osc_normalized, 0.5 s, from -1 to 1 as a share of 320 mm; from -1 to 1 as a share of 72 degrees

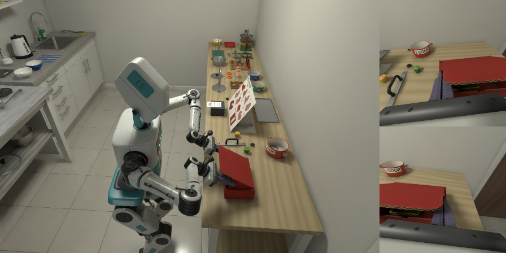R 535 -135 116, 85 -3 -52, -7 -100 -4, 2. L 544 86 117, 85 -3 -52, -1 -100 4, 2. Base. Camera 313 -1010 1166, -1 80 -61, 100 0 0

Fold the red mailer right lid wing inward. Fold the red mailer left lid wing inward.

[0.003, 0.003, -0.005, 0.000, -0.012, 0.004, 0.99, 0.001, 0.001, -0.005, -0.002, -0.011, -0.002, 0.66, 0.000, 0.000, 0.000]
